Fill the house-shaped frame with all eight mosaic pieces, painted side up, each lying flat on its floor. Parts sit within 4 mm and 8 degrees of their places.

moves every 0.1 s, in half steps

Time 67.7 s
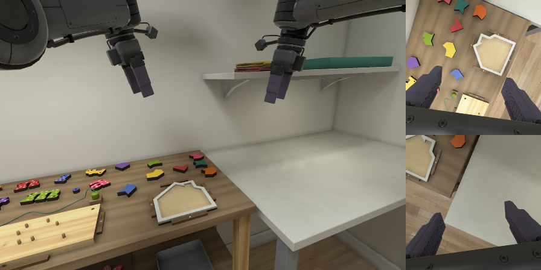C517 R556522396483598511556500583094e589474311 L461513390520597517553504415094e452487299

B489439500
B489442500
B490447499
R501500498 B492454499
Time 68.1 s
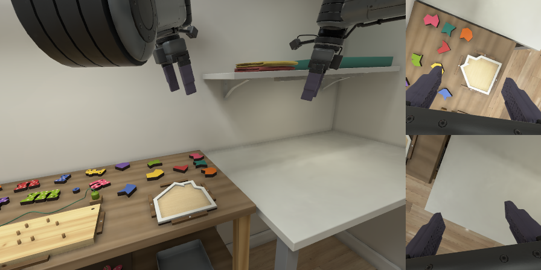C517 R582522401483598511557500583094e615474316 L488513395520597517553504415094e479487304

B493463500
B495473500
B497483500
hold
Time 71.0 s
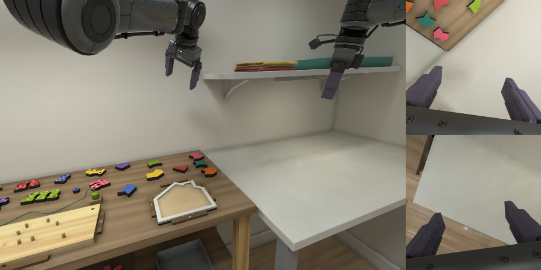C517 R595522403483598511557500583094e628473318 L479506431476581553426449545094e458479321

L485506514479602565500
L483510508478598562500
L483514501477592558500e461474512
L479516492476586555500e466476509
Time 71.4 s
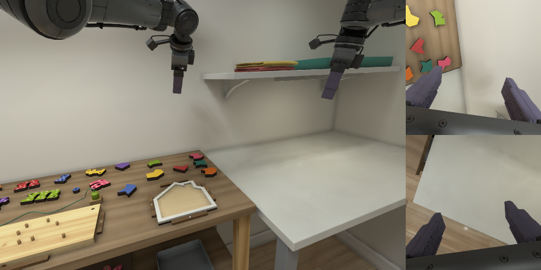C517 R595522403483598511556500583094e628473318 L476508433480580557506443582094e448472324

L477518487475582551500e468476509
L473516484474576545500e470478510
L473516480476566539500e473478507
L473514480477558535500e476480505
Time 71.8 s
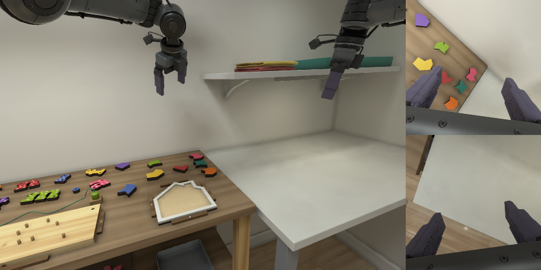C517 R595522403483598511556500583094e628473318 L470512429482583553568472567094e441467326

L475512480479552529500e480482505
L476510481483542524500e482484503
L480508482486532519500e487488502
L485504487490524514500e491492504
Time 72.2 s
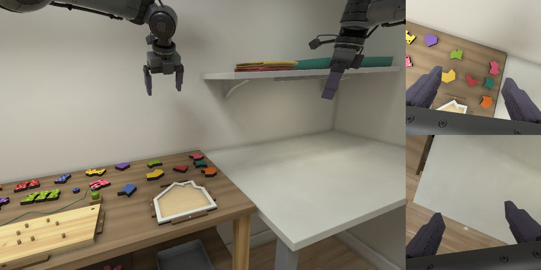C517 R595522403483598511557500582094e628473318 L465514425483587547591495542094e437463327

L490502493493516508500e495496503
L495502496e499498502
hold
hold
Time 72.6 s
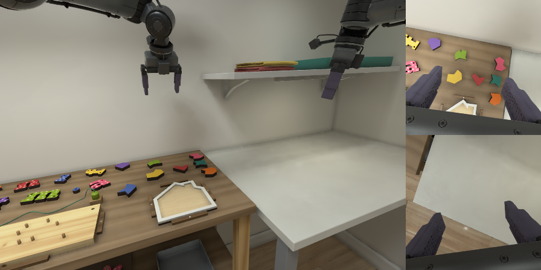C517 R595522403483598511556500583094e629474318 L463514424483587546594500535094e436462327

L500502500
R500506500e496504499 L500506500
R500516500e496514499 L500516500498500499500e501516502
R500526500e502526501 L500526500e501528502
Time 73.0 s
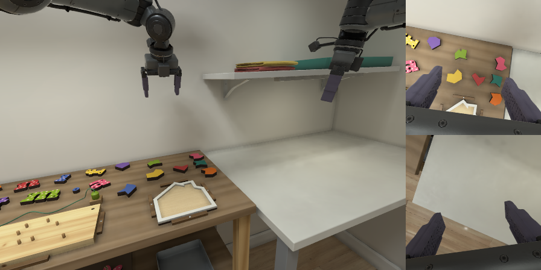C517 R595524403483598511557500582094e628475318 L463517424483588545593500536094e436464327

R500534500e500536500 L500534500e500536500
R500544500e488540497 L500544500e499538496
R500550500e475540493 L500550500e498538493
R500544500e487540496 L500544500e499538496
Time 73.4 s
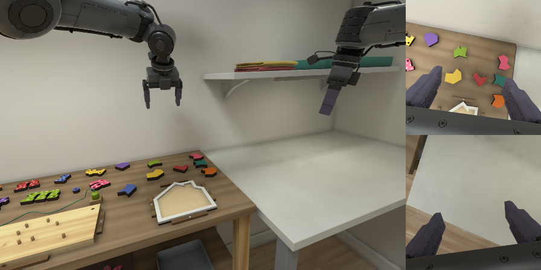C517 R595534403483598511557500582094e625483317 L463527424483588545593500536094e436472327

R500540500e500540500 L500538500e499538498
R502538501e502538501 L502538501e498538499
R500536500e504538499 L500538500e498538499
R500538500e502538499 L498538499e500538500
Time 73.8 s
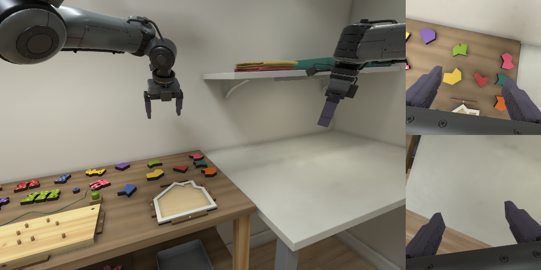C517 R595543403483598511556500583094e625492317 L463536424483588545593500536094e436481327

R500538500e504540501 L500536500e500540500
R500538500e502540501 L500538500e501540498
R500538500e502538501 L502538501e500538500
R500540500e498538499 L500540500e498538499
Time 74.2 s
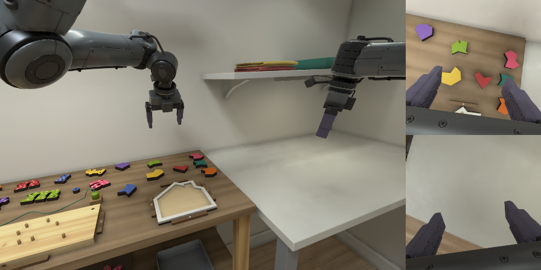C517 R595551403483598511557500582094e625501317 L463544424483588545593500536094e436489327

R500540500e498540499 L500540500e499540498
R500538500e500540500 L501540498e501540498
R500538500e502538501 L500538500e500538500
R500536500e506538502 L500536500e500538500
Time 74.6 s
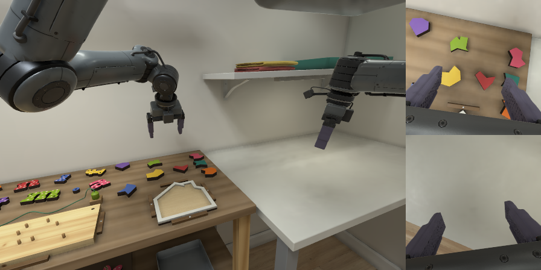C517 R595560403483598511557500582094e625510317 L463553424483588545593500536094e436498326

R500536500e504538499 L500534500e500538500
R500540500e499538498 L500538500e500538500
R500538500e500540500 L500538500e500538500
R500534500e510538503 L500534500e500538500
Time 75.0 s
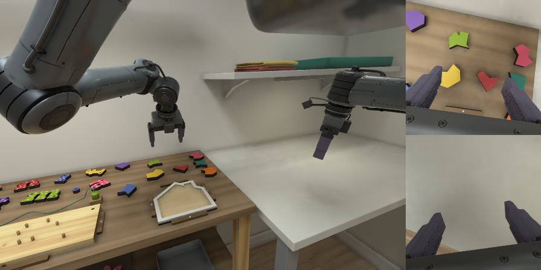C517 R595569403483598511556500583094e625518317 L463562424483588545593500536094e436507327

R500526500e526536505 L500526500e501538504
R500516500e524524505 L500516500e501528504
Re508510502
R500500500
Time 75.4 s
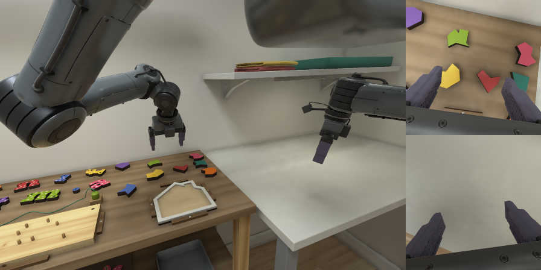C517 R595571403483598511556500583094e629524318 L463564424483588545593500536094e436513327

hold
hold
L502502501
L501504502500504500473
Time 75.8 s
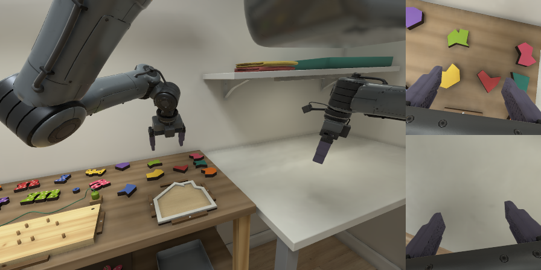C517 R595571403483598511557500583094e629523318 L463564424483588545594500535094e436513327

L507510506500514500500
L512520508498528499500
L522530511498542499500
L527538514498550499500
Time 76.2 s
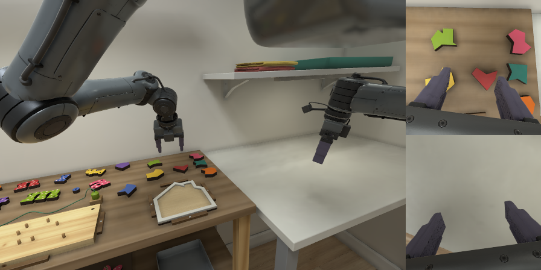C517 R595571403483598511557500583094e629523318 L467570426495588546599500511067e434510326

L527540516496554499500
L527538514496554499500
L524532511498546499500
L521526508499538502500
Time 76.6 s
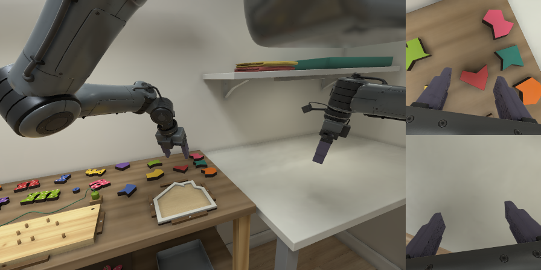C517 R595571403483598511557500583094e629523318 L473578429512589543596500473067e433509330

L513518506499526502500
L507514504498514499500
L504514501498506499500
L502512501
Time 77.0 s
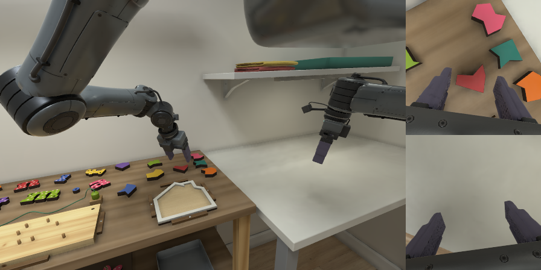C517 R595571403483598511556500583094e629523318 L474581430516590541593500464067e434510332

L500508500
hold
hold
L499514498
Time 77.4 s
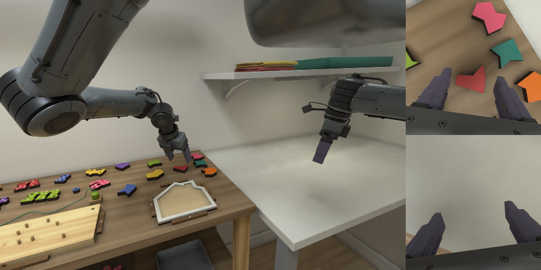C517 R595571403483598511557500583094e629523318 L474582430516590541593500464067e434510332

L497528497
L499532498501500498500
L500530500
L500522500
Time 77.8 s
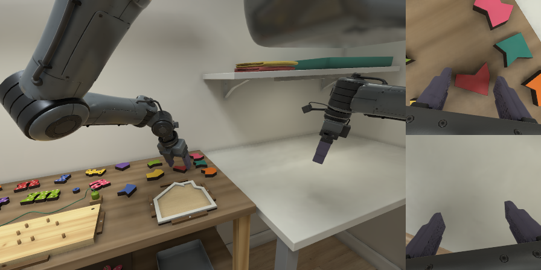C517 R595571403483598511557500583094e629523318 L474589429516590541593500464067e436511331

L500512500500500500460
L500504500500500500460
L500500500500500500460
L500500500
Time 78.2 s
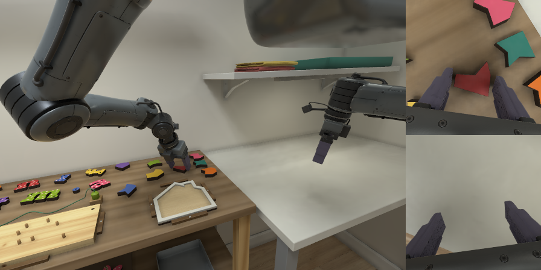C517 R595571403483598511556500583094e629523318 L474590429516590541593499464056e436512331

L500500500500500500460
L500500500500500500490
L500498500502500501490
L500486500502500501490
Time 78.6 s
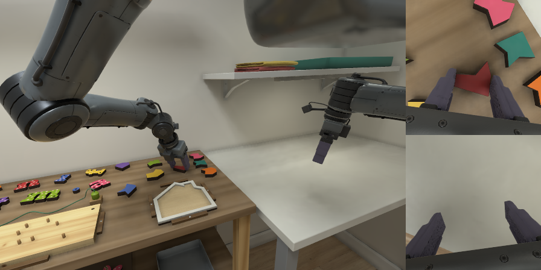C517 R595571403483598511556500583094e629523318 L474589429516589542593500464054e436512331

L499474498500502500500
L499470489500514500500
L500472477499528502500
L505476462498544499500e480478490
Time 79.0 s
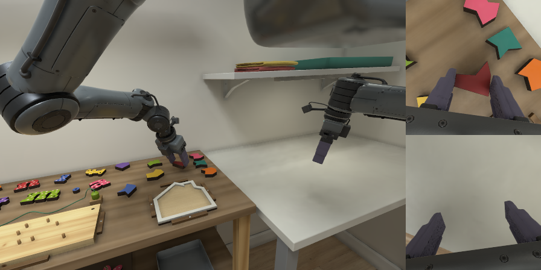C517 R595571403483598511556500583094e628523318 L474583426522590539586501450054e433508330

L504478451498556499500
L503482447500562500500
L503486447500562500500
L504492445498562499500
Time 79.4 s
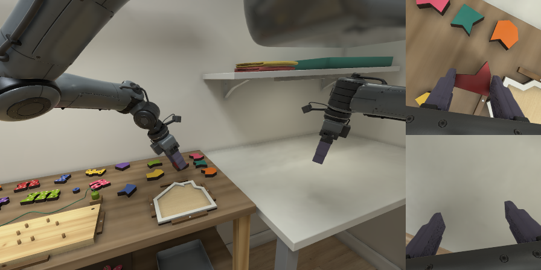C517 R595572403483598511557500582094e628523318 L475579414537590524554501416054e427502328

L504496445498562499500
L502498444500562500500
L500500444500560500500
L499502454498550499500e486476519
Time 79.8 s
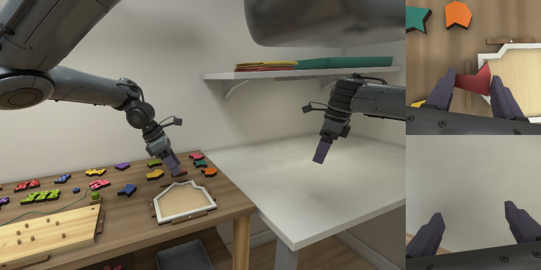C517 R595571403483598511557500582094e628523318 L475579401544590505511501401050e425498330

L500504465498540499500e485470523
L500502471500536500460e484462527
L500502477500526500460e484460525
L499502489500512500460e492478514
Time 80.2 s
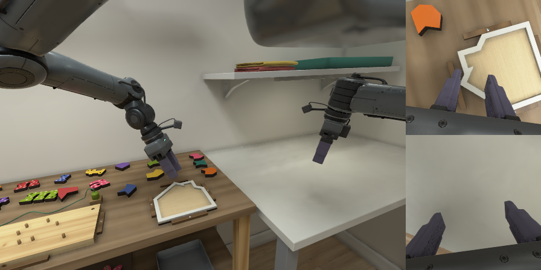C517 R595571403483598511557500583094e628523318 L475579396544590495488501401032e421490335

L501502498500502500461
hold
L500500500500500500500
L498500499500500500540
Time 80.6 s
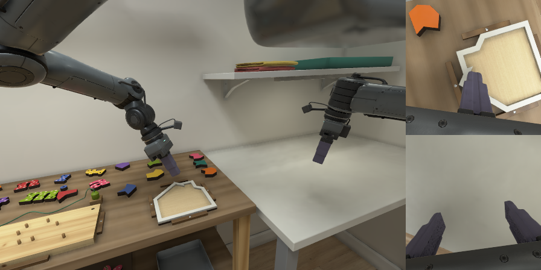C517 R595571403483598511556500583094e628523318 L475580396544590495488501401000e421489336

L492492500499490502540
L481480501499474504540
L463476500500456506540
L450478500500442506540
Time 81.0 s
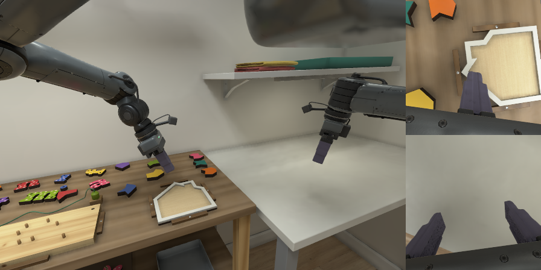C517 R595571403483598511556500583094e628523318 L469576396540591506513500401000e419486329

L444482500498434508540
L441484502498432508540
L441488502498432508540
L440490499496432507534
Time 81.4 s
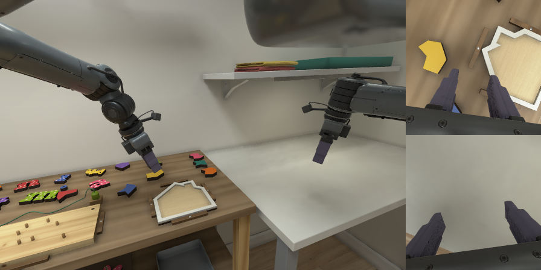C517 R595571403483598511557500583094e628523318 L456572396527594521561500421053e415480317

L438492499494430507500
L438494499492432506500
L438496499493432504500
L436498498493432504500
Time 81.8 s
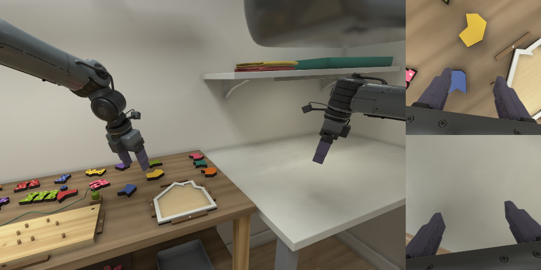C517 R595571403483598511556500583094e628523318 L442571396511596526593500463066e415476312

L437500496491432504500
L437502496491432502500
L437502494492432500500
L436502492492432500500
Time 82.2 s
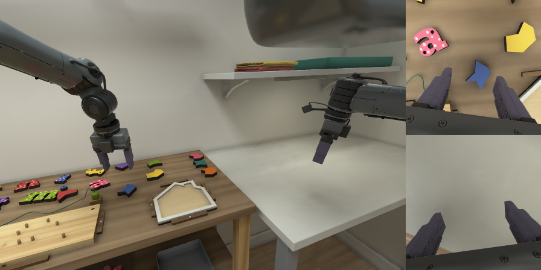C517 R595571403483598511556500583094e628523318 L427571395497598522599500515066e414476312

L436504492492432500500
L438506492492432498500
L438506492493432496500
L436506490492432493500
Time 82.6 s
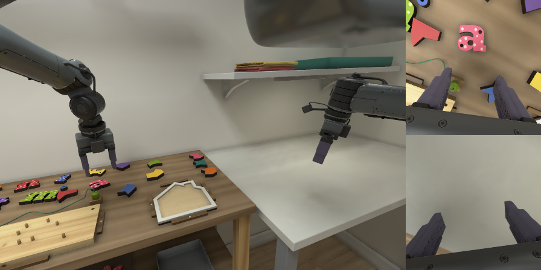C517 R595571403483598511556500583094e628523318 L413573393491599512578500562066e415478315

L439508488493432494500
L439510486495430494500
L440512485495432494500
L440510485496432493500
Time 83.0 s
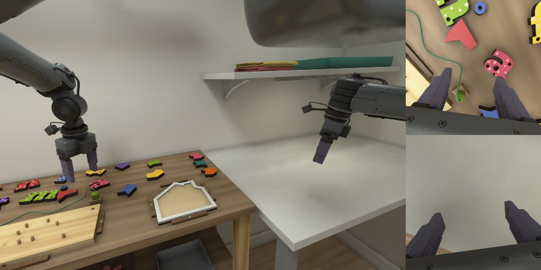C517 R595571403483598511556500583094e628523318 L399575390492600503535500594066e416481319

L441512487498432491500
L443514488498432491500
L450516485498440493500
L457514490500448494500
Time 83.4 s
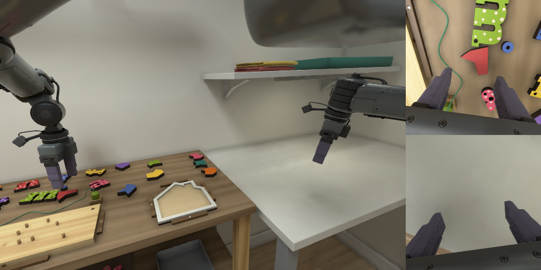C517 R595571403483598511557500583094e628523318 L388578387498600499487500599066e417483324

L469512491501462496500
L481510494501476498500
L488514497500486500500
L496520501
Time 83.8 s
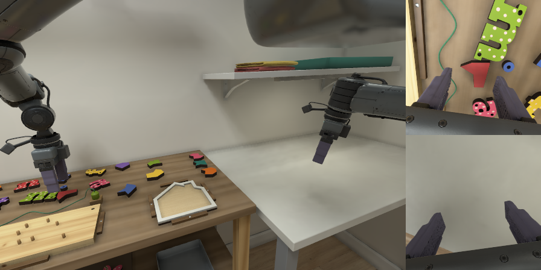C517 R595571403483598511557500583094e628523318 L383581386500600500469500595066e418485327

L500518500
hold
hold
L498516501
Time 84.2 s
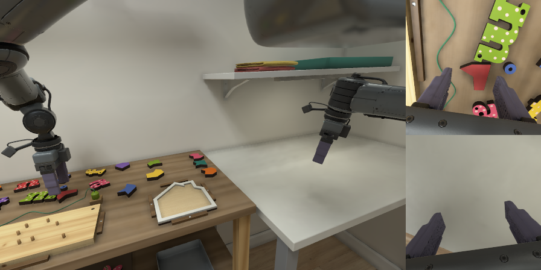C517 R595571403483598511556500583094e628523318 L383583386500600500470500595066e418486328

L499532502
L501534502
L500528500
L498518499
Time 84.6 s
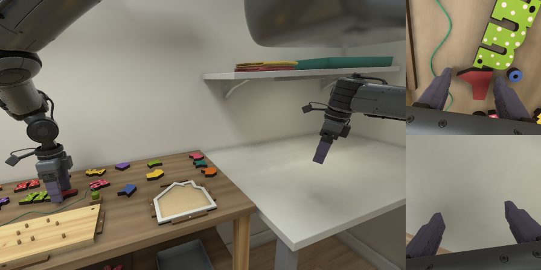C517 R595571403483598511556500583094e628523318 L383590386500600500470500595066e420489331

L500512500
hold
hold
L498500499502500501460
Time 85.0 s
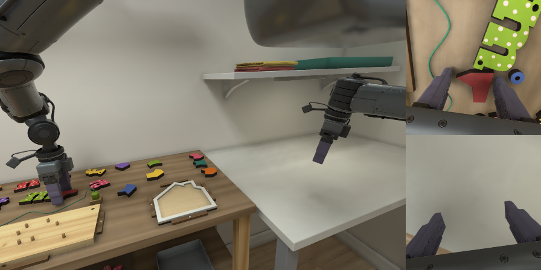C517 R595571403483598511557500583094e628523318 L383591386500600500470500595066e421490332

L498500499502500501460
L500500500500500500460
hold
L501500502500500500460
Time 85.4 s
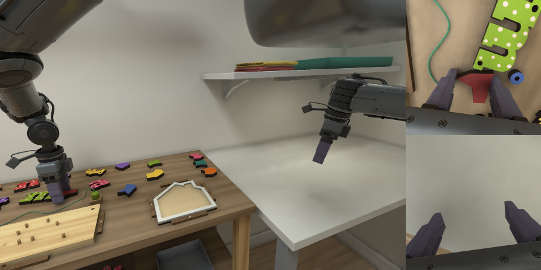C517 R595571403483598511557500583094e628523318 L383591386500600500470500595052e420490331

L500498500500500500490
L500498500500500500490
L500500500500500500490
hold
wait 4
